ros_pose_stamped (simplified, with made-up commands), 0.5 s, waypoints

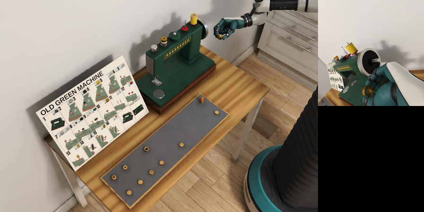R 502 -444 187, 54 79 -29, 83 -55 7, 19, tips 15 28 124, 24 62 126, 6 62 125, -10 43 56, -22 42 51. Base. Camera 817 764 1222, -1 -61 -80, -100 1 0
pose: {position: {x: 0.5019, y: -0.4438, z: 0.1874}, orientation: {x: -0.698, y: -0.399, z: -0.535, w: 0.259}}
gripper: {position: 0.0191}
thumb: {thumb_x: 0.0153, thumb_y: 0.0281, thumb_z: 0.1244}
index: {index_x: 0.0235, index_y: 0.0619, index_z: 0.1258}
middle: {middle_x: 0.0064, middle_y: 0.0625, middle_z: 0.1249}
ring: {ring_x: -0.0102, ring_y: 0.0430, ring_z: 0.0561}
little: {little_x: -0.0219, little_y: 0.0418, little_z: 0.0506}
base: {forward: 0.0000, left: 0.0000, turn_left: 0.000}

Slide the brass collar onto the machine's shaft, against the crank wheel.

pose: {position: {x: 0.5333, y: -0.5179, z: 0.2038}, orientation: {x: -0.687, y: -0.233, z: -0.619, w: 0.301}}
gripper: {position: 0.0040}
thumb: {thumb_x: 0.0172, thumb_y: 0.0391, thumb_z: 0.1216}
index: {index_x: 0.0223, index_y: 0.0547, index_z: 0.1237}
middle: {middle_x: 0.0063, middle_y: 0.0590, middle_z: 0.1236}
ring: {ring_x: -0.0104, ring_y: 0.0433, ring_z: 0.0560}
little: {little_x: -0.0213, little_y: 0.0409, little_z: 0.0510}
